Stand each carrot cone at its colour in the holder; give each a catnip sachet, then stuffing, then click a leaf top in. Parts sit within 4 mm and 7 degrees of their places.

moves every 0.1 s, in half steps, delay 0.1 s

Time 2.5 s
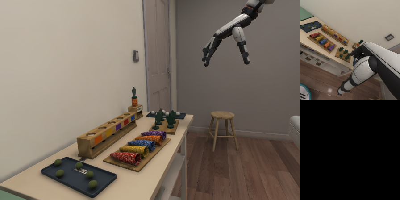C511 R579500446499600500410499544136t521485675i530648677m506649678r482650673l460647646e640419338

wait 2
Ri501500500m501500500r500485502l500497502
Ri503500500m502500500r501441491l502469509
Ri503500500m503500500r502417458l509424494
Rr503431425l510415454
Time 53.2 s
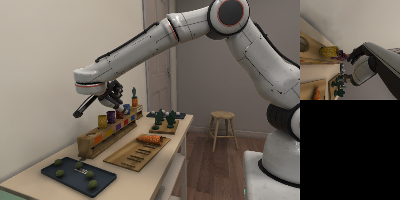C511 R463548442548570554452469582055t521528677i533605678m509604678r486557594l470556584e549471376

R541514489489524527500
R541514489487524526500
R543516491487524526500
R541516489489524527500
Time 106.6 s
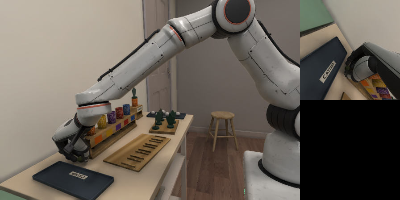C511 R427579397504591542406489534017t521545677i534585679m509583678r486557594l470556585e548471369

R499402479495516503500t500502499i500497499m500501500r500500499l500500499
R502388484493518505500r500500498l500500498
R507390495492522507500r500500497
R514396524489526507500l501500498
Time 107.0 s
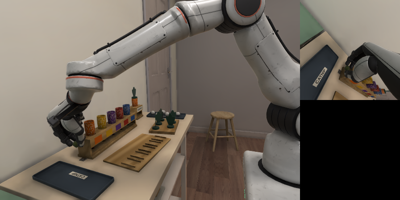C511 R427558393506592538412487545017t521545676i534584678m509583678r486557592l469556583e554468368

R523410551488530506500t501502500
R531436580489532507500
R536464597489532507500
R541484609489530507500
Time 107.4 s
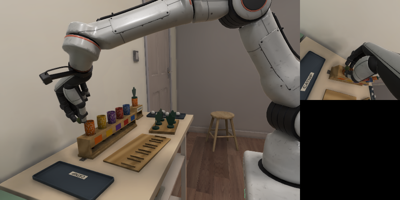C511 R432542405508596528425487564017t521545676i534584678m509584678r486557591l470556582e558465373

R540496608492526507500
R538500609492526507500
R540502611492526507500
R540500611492526507500
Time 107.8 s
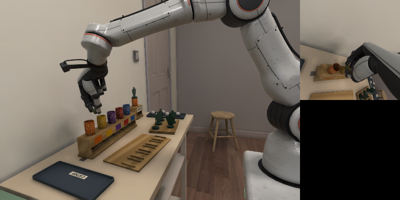C511 R440541428508598519440490579017t521545676i534584678m509584678r486557591l470556582e561464380

R541498606492526507500
R540500608492526507500
R540500608492526507500
R540500608492526507500
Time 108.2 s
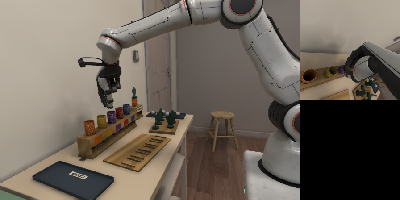C511 R448542452505599510457493590017t521545676i534584678m509584678r486557591l470556582e561465387

R540500608493526505500
R540500608493526505500
R539502599492524507500
R533504584495520506500
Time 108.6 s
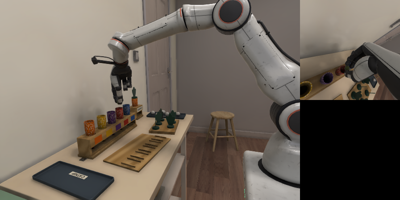C511 R456542475502600502476499597017t521546676i534584678m509584678r486557591l470556582e559468396

R525508565498516503500
R514520537500510503500
R507528513
R503520500
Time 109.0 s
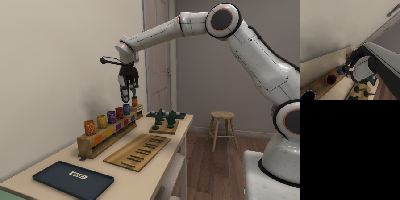C511 R460546486499600499486501599017t521546676i534584678m509584678r486557591l470556582e558470401

hold
hold
hold
hold
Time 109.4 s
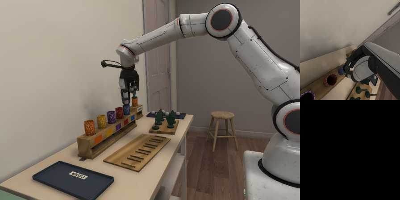C511 R460548487499600500485500599017t521546676i534584678m509584678r486557591l470556582e558470400

hold
R500498497
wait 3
Rt501501500i500499500
R501498498t500499500i500499500
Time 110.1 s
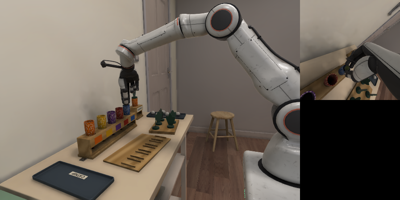C511 R460548486499600500485500599017t521546677i534584678m509584678r486557591l470556582e558470400

Ri500501500m500501500
Rt500498500i500502500m500502500
Rt500498500i500503500m500503500
Rt500497500i500504500m500504500
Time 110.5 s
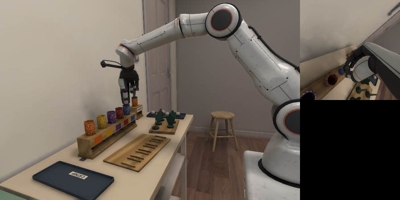C511 R460548486499600500485500599021t521543677i534586678m509586678r486557591l470556582e558470400

Rt500493500i500509500m500509500r500500502l500500501
Rt500496500l500500502
Ri499505500r500500502
Rl500500502
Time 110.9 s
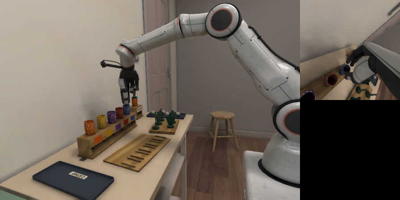C511 R460548486499600500485500599035t521538677i534595678m509594678r486557593l470556583e558470400

Rr499500501
hold
R503494500
R503490500
R508484503
R518480509499502502500
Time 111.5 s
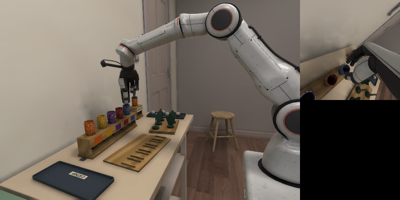C511 R460547486499600500485500599035t521538677i533595678m509594678r486557593l469556585e558470400

R537486524499504502500
R561498543499506504500
R572510557499508507500
R576516565499510507500
